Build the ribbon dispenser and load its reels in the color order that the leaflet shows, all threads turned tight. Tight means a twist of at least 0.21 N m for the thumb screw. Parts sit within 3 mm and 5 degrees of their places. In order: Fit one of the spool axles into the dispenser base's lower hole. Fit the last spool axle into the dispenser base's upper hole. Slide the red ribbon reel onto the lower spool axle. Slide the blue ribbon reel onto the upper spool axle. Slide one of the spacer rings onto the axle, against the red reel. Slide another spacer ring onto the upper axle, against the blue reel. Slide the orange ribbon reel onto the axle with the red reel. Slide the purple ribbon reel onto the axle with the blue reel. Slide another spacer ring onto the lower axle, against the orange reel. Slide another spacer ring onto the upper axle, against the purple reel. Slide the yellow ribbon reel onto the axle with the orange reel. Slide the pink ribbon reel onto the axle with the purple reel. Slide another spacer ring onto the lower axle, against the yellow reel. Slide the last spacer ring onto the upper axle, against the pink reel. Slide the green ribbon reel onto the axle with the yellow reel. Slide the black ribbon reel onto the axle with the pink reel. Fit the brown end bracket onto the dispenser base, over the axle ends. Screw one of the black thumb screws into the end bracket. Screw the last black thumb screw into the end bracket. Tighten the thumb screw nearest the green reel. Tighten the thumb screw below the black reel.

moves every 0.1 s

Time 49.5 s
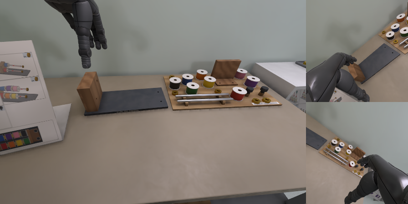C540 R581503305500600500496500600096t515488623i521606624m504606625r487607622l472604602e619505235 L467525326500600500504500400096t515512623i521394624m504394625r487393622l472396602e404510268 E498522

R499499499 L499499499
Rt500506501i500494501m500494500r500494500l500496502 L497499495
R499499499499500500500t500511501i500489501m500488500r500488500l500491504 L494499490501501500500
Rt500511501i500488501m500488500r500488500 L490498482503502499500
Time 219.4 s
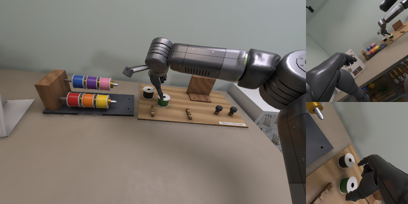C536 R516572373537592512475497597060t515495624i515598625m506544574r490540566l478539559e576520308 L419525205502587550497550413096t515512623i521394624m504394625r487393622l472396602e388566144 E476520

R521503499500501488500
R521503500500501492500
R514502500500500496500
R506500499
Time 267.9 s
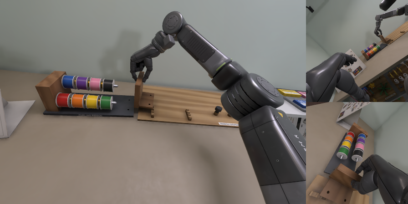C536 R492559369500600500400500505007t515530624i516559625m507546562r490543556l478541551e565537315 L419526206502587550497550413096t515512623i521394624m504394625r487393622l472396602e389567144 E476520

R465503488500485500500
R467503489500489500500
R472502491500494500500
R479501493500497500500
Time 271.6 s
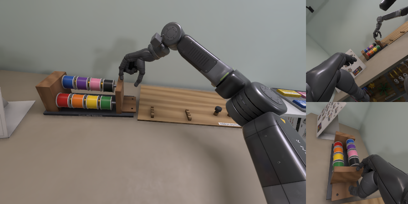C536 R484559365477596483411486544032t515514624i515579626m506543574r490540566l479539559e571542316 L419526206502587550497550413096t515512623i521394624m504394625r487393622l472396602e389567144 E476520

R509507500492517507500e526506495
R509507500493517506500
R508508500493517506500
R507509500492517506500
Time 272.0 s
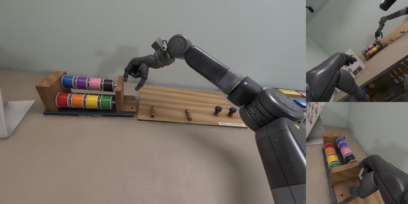C536 R487562365465592481424485563032t515514624i515579626m506543574r490540566l479539559e581544313 L419526206502587550497550413096t515512623i521394624m504394625r487393622l472396602e389567144 E476520

R508507500492517507500
R508507500493517507500
R507507499493517507500
R505508499493517506500
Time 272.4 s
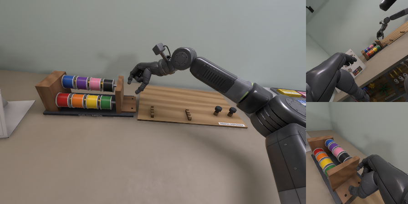C536 R489566365450585482446486583032t515514624i515579626m506543574r490540566l479539559e589546311 L419526206502587550497550413096t515512623i521394624m504394625r487393622l472396602e389567144 E476520

R504509499492517506500
R502509499492517507500e510498495
R501509499492517507500
R500508498493517507500
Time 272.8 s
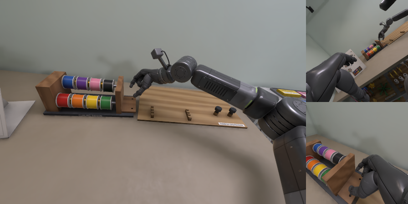C536 R489570366439578486469492595032t515514624i515579626m506543574r490540566l479539559e593546309 L419526206502587550497550413096t515512623i521394624m504394625r487393622l472396602e389567144 E476520

R498510498493517506500
R496511498493516506500
R492515498494513505500
R489518497496509503500
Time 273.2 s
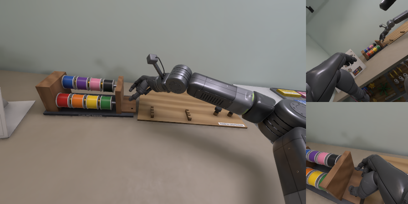C536 R486575365431572493489500599032t515514624i515579626m506543574r490540566l479539559e594547309 L419526206502587550497550413096t515512623i521394624m504394625r487393622l472396602e389567144 E476520

R488519498
R490514498
R492508499500500501500
R495502499
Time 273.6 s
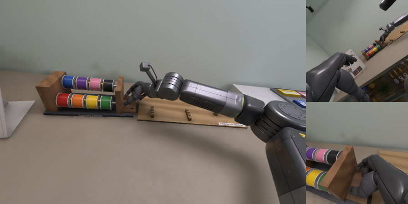C536 R482581365430571493491501600032t515514624i515579626m506543574r490540566l479539559e591550310 L419526206502587550497550413096t515512623i521394624m504394625r487393622l472396602e389567144 E476520

R496499499
R495498499
R495499499
R495499499e495496502
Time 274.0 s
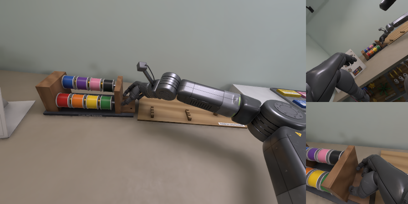C536 R480581365430571494491500600032t514514624i515579626m506543574r490540566l479539559e589550311 L419526206502587550497550413096t515512623i521394624m504394625r487393622l472396602e389567144 E476520

R495499499
R494498498
R493499498500500500500
R493499498t502501501
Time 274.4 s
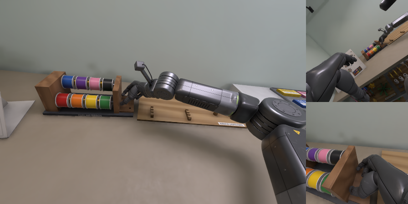C536 R478581365430571494492501600032t513514624i515579626m506543574r490540566l479539559e587549312 L419526206502587550497550413096t515512623i521394624m504394625r487393622l472396602e388567144 E476520

R494499498t503501501
hold
Rt503500500
hold
R501498499t502497500i500503500
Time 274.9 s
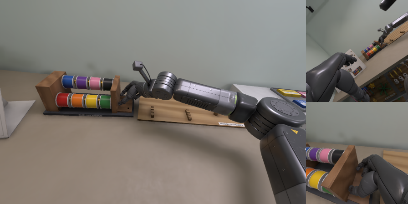C536 R477581365430571494492501600032t515515625i515579626m506543574r490540566l479539559e586549312 L419526206502587550497550413096t515512623i521394624m504394625r487393622l472396602e389567144 E476520

R506495499t502493500i500507500
R513491500t502492500
R524488501t500495500i500503500
R532487501500500498500t499499500
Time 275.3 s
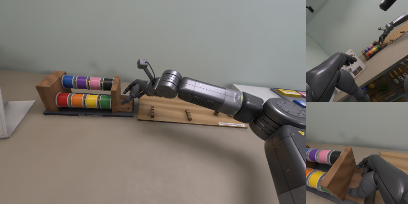C536 R482578365430571494492501600042t517507625i515586626m506543574r490540566l479539559e590548310 L419526206502587550497550413096t515512623i521394624m504394625r487393622l472396602e389567144 E476520

R543489501500501495500t498501500
R551491500501501492500e532492481
R555494499501501488500
R556494499500501485500
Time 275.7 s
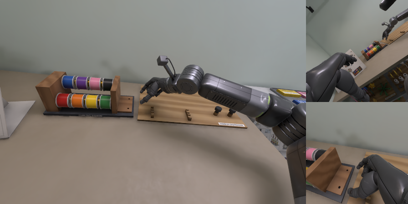C536 R502575365438578496493500600041t515508625i515586626m506543574r490540566l479539559e602546303 L419526206502587550497550413096t515512623i521394624m504394625r487393622l472396602e389567144 E476520

R556495499500502482500
R557496499501502482500
R557496498501502482500
R557496498500502482500e516496485
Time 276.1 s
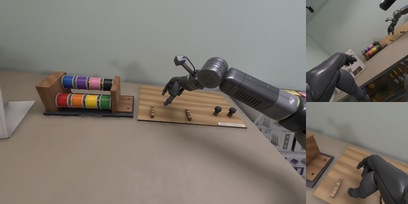C536 R526574365459591498497501600041t515508625i515586626m506543574r490540566l479539559e611545296 L419526206502587550497550413096t515512623i521394624m504394625r487393622l472396602e389567144 E476520

R556496499500502481500e515496485
R556497499501501481500e514498486
R556499499501502482500
R555498499501502482500
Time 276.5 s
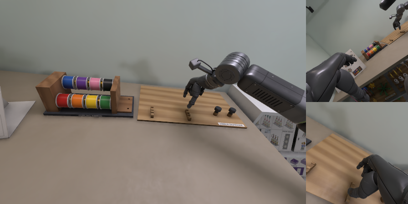C536 R550574364483599499499500600041t515508625i515586626m506543574r490540566l479539559e617545290 L419526206502587550497550413096t515512623i521394624m504394625r487393622l472396602e389567144 E476520

R556498499500502482500
R555498499500502483500
R552499499500502487500
R546498499501501491500
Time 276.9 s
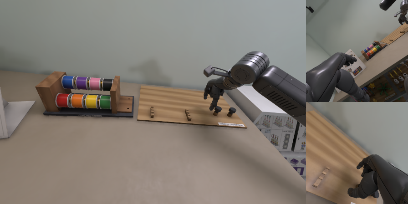C536 R573574364506600500502500600041t515508625i515586626m506543574r490540566l479539559e622547284 L419526206502587550497550413096t515512623i521394624m504394625r487393622l472396602e389567144 E476520

R537499499
R527499499500500498500
R515499499
hold
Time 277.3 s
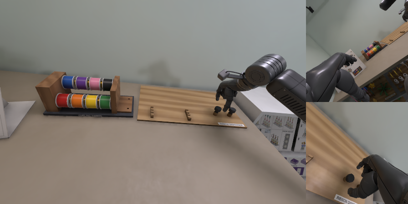C536 R585574364510600500502500600041t515508625i515586626m506543574r490540566l479539559e625549279 L419526206502587550497550413096t515512623i521394624m504394625r487393622l472396602e388567144 E476520

hold
hold
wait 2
R499499500
hold
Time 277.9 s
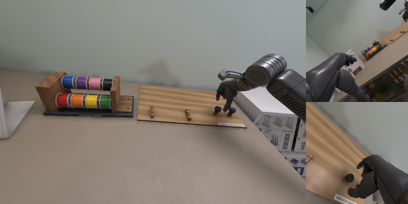C536 R585573364510599500502500600041t515508625i515586626m506543574r490540566l479539559e625549279 L419526206502587550497550413096t515512623i521394624m504394625r487393622l472396602e388567144 E476520

R499499500
hold
hold
R500508500t500501500i500498500
R500516500t500507500i500493500
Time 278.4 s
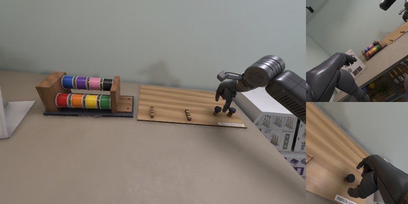C536 R585576364510599500502500600040t515509625i515584626m506543574r490540566l479539559e625549279 L419526206502587550497550413096t515512623i521394624m504394625r487393622l472396602e389567144 E476520

R501518500500500499500t500510500i500489500
R501512500t500510500i500489500
R500507500t500509500i500488500
Rt500509500i500488500
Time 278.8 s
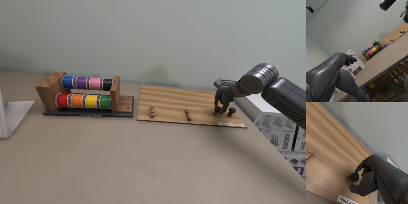C536 R585581364511599500502500600020t515521625i515570626m506543574r490540566l479539559e626551278 L419526206502587550497550413096t515512623i521394624m504394625r487393622l472396602e388567144 E476520

Rt500510500i500493500
Rt500501499i500496499
Rt501505499i501492498m500500499r500500499l500500499
R500498500t501509498i502487497m500500497r500500497l500500497
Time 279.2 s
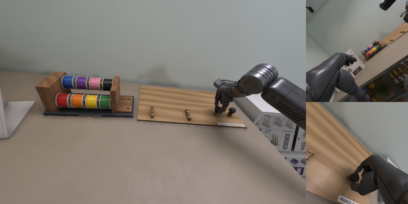C536 R585581364511599500502500600014t515525624i515565625m506543574r490540566l479539559e626551278 L419526206502587550497550413096t515512623i521394624m504394625r487393622l472396602e389567144 E476520

R500494500t501512497
R499489499t501513497i501488497m500500497r500500497l501501497
R496482499m500500497r500500497
R492478500m500500497r500500497l501501498
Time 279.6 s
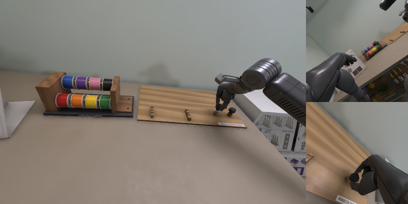C536 R584576364511599500502500600012t515526624i515564626m506544569r490540562l479540555e625550279 L419526206502587550497550413096t515512623i521394624m504394625r487393622l472396602e388567144 E476520

R483480502500499500500m500500497r500500497l500500498
R473486502e489488516
R462492503500497500500m500500497r500501497l500500498e485487519
R453495504500495500500e482485522
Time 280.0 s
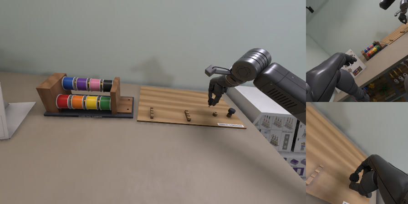C536 R572571366511599500499500600012t515526624i515564626m506544566r490540559l479540553e621546286 L418527207502587550497550413096t515512623i521394624m504394625r487393622l472396602e389568144 E476520

R447499505500492500500m500500497r500501498l500501498e478487524 Le497501503
R443499505500491500500e475487525
R443501505500490500500m500501498r500501499l500501499e472489525
R443501504500490500500e470491524
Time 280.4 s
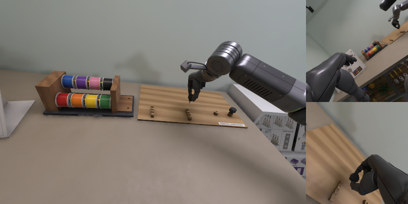C536 R549571368511599501486500599013t515526624i515564626m506544563r490541557l478541551e611540295 L419526206502587550497550413096t515512623i521394624m504394625r487393622l472396602e388567144 E476520

R444503504500490500500e469491523
R443503505500490501500r499501499e467492522
R443503505500490501500e465494521
R443503504501490500500e461495521
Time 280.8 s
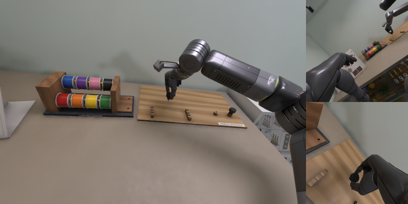C536 R525573370511599502472501596013t515526624i515564626m506545563r490542556l478541551e597537305 L419526206502587550497550413096t515512623i521394624m504394625r487393622l472396602e389567144 E476520

R444503504501490500500e461495518
R444503504500490501500e459498517
R444503504500491501500e457498515
R446503504501492500500e455499513
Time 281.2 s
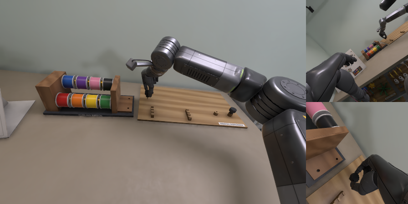C536 R502574372510599504459501591013t515526624i515564626m506545563r490542556l478541551e580535312 L419526206502587550497550413096t515512623i521394624m504394625r487393622l472396602e389566144 E476520

R452503504501494500500e459499509
R459501503501496501500e464499506
R469502503
R478501502500499501500
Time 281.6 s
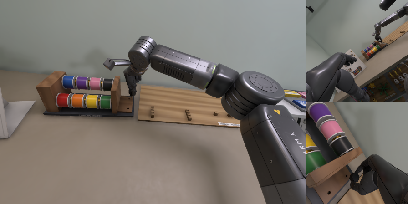C536 R485576374510599505455500589013t515526624i515564626m506545563r490542556l478541551e564535315 L419526206502587550497550413096t515512623i521394624m504394625r487393622l472396602e389567144 E476520

R489499501
R497499500
R501499499501500500500
R501499499
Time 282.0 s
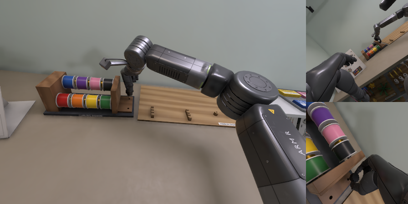C536 R483576374510599505454500589013t515526624i515564626m506545563r490542556l478541551e561535316 L419526206502587550497550413096t515512623i521394624m504394625r487393622l472396602e389567144 E476520

hold
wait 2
R502499500
R503498500
hold
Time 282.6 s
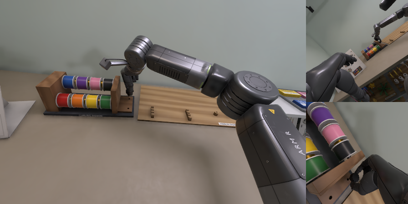C536 R483576374510599505454500589013t515526624i515564626m506545563r490542556l478541551e561535316 L419526206502587550497550413096t515512623i521394624m504394625r487393622l472396602e389567144 E476520

hold
R501499499
hold
R502500500499504501500
R503501501497510503500
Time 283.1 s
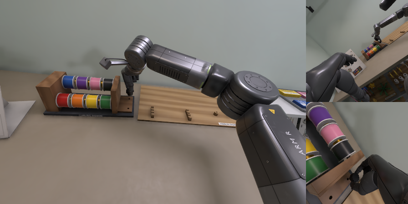C536 R484576374509600504458500591013t515526624i515564626m506545563r490542556l478541551e561535316 L419526206502587550497550413096t515512623i521394624m504394625r487393622l472396602e389567144 E476520

R502502501497515504500
R501502500498516502500
R501502499500513501500
R502501499500507500500
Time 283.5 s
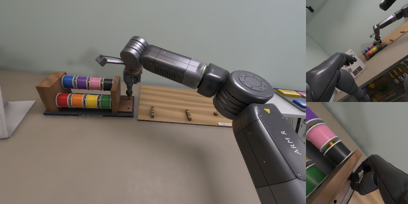C536 R484577374506600500476501597013t515526624i515564626m506545563r490542556l478541551e559535316 L419526206502587550497550413096t515512623i521394624m504394625r487393622l472396602e389567144 E476520

R502502500
R501503500
R501503500
R501503499
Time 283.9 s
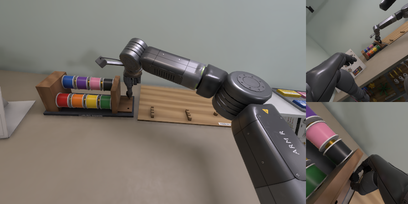C536 R484579374507600500477502597013t515526624i515564626m506545563r490542556l478541551e558536316 L419526206502587550497550413096t515512623i521394624m504394625r487393622l472396602e389567144 E476520

R501503499
R501503499
R501502500t500512497i502487496r500501499
R501502500
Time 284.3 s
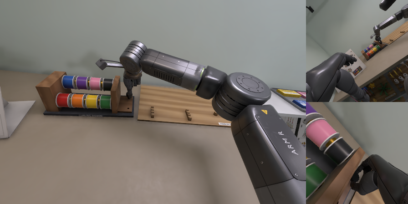C536 R484580374507600500477502597013t515526624i515564626m506545563r490543556l478541551e558537316 L419526206502587550497550413096t515512623i521394624m504394625r487393622l472396602e389567144 E476520

R502501499500500503500
R502500498499500509500e514502500
R503500498497500513500
R504499499497500514500
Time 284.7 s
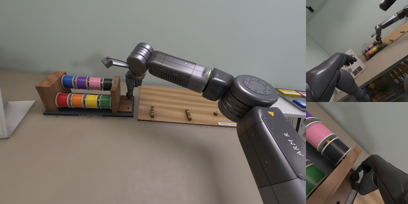C536 R484581374494600498477501597012t514527624i515565626m506545563r490543556l478541551e563538316 L419526206502587550497550413096t515512623i521394624m504394625r487393622l472396602e389567144 E476520

R504500499497500514500t501510498
R503500498497500514500
R503499498498500511500
R502499498499500506500
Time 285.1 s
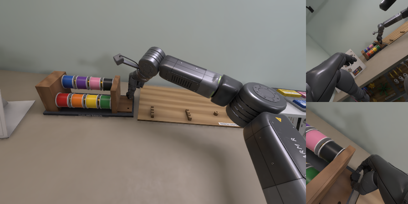C536 R484581374477597495477500597012t514528624i515565626m506545563r490543556l478541551e571542315 L419526206502587550497550413096t515512623i521394624m504394625r487393622l472396602e389567144 E476520

hold
R500499498
hold
R504499502t500504499i501492498
R510499510500499500500t501500500i500499500
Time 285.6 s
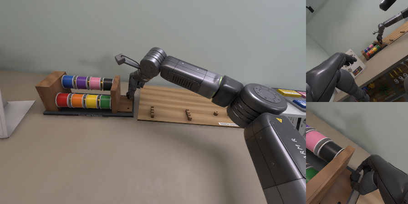C536 R485581375476597494477500597013t515526624i515564626m506545563r490543556l478541551e572542316 L419526206502587550497550413096t515512623i521394624m504394625r487393622l472396602e389567144 E476520

R508499511t500499500i500501500
R498499503t499500499i500504500
R485499496
R479499497t501503500
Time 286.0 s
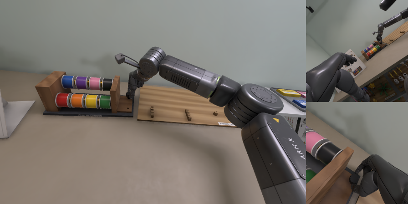C536 R483581376477597494477500597020t511521624i515567625m506545563r490543556l478541551e570543316 L419526206502587550497550413096t515512623i521394624m504394625r487393622l472396602e388567144 E476520

R483499492t504504500
R495499482t505507500e503495499
R508499481i500502500m500500502r500499501l500499501e515495497
R517498494t501502500i500501500m500499506r500499502l501498503e516498497
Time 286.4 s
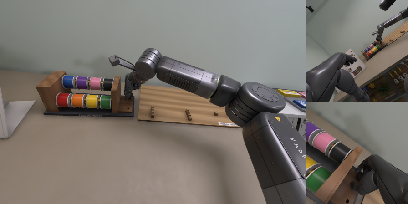C536 R481581370476597495477500597015t516526624i515569626m506545564r490542556l478541551e570542316 L419526206502587550497550413096t515512623i521394624m504394625r487393622l472396602e389567144 E476520

R521499504t500501500r500498506l501498505
R525500505t499500500i499497499m500500506
R521500508i499492499m500500503r500499504l500500503
R508499517i499489499m500500502
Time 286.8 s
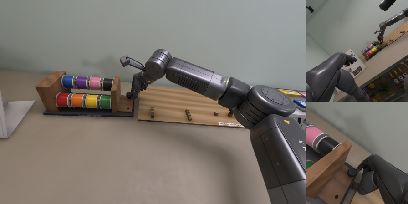C536 R489581373476597494477500597014t515527624i515569626m506544571r490541562l478539556e576543315 L419526206502587550497550413096t515512623i521394624m504394625r487393622l472396602e388567144 E476520

R493498517i500494499r500500502l500500501
R485499505i500499500m500500502r500500502l500500502
R482499496i500501500r500500502
R479499495t504502500m500500502
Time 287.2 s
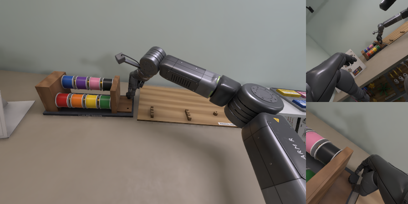C536 R483580376477597494477500597019t509521624i515567625m507543572r490541564l478539558e570543316 L419526206502587550497550413096t515512623i521394624m504394625r487393622l472396602e388567144 E476520

R482500491t507504500i500501500r500500501l501500501
R494500482t508508500e504496499
R507499482t503505500e515495497
R517498494t500501500m500500501
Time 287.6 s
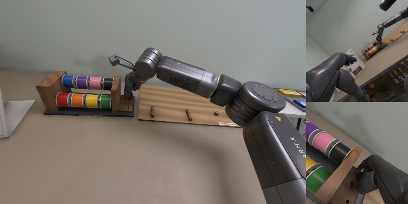C536 R481580370476597495477500597013t517528624i515569626m507543573r490541565l479539559e570541316 L419526206502587550497550413096t515512623i521394624m504394625r487393622l472396602e389566144 E476520

R521499503t498499500r500500501
R525500504
R521500507i499492499
R509500517i500489498
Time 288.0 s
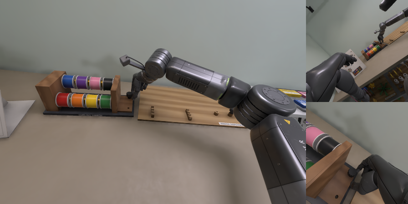C536 R488580373476597495477500597014t515527624i515568626m507543574r490541566l479539559e576542314 L419526206502587550497550413096t515512623i521394624m504394625r487393622l472396602e388566144 E476520

R494499517
R485499506i500499500
R481499496i500502501
R478499495
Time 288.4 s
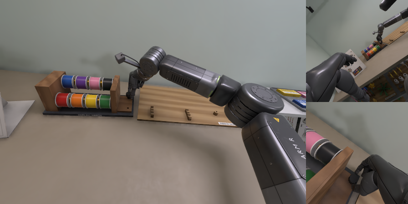C536 R483581376477597494477500597019t509521625i515567626m507543574r490541566l479539559e570543316 L419526206502587550497550413096t515512623i521394624m504394625r487393622l472396602e388567144 E476520

R482500491t507504500e488496501
R494499482t508508499
R508498482t503504500
R517498494t500501500
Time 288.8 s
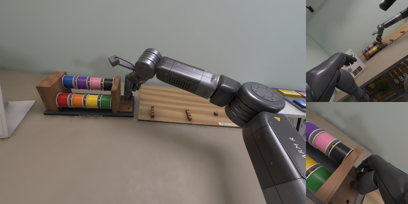C536 R481581371477597494477500597013t517527624i515567626m507543574r490541566l479539559e570542316 L419526206502587550497550413096t515512623i521394624m504394625r487393622l472396602e389567144 E476520

R521499504t498499500
R525500504
R522500508i499493498
R509500517i499489498
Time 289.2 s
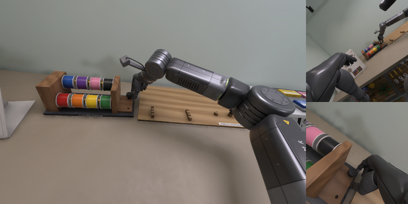C536 R488581374476597495477500597014t515526624i515568625m507543574r490541566l479539559e576543315 L419526206502587550497550413096t515512623i521394624m504394625r487393622l472396602e388567144 E476520

R494499517
R484499504i500499500
R481499496i500501500e485496502
R479499495t504502500i500502500e483495502
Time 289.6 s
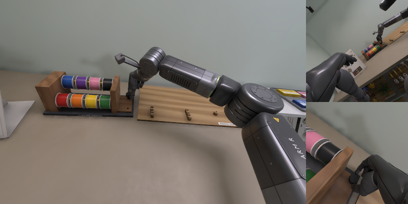C536 R483581376477597494477500597019t510521625i515566625m507543574r490541566l479539559e570543316 L419526206502587550497550413096t515512623i521394624m504394625r487393622l472396602e388567144 E476520

R483499492t507505500
R494499482t507508499
R508499482t502504500
R517498494t499500500
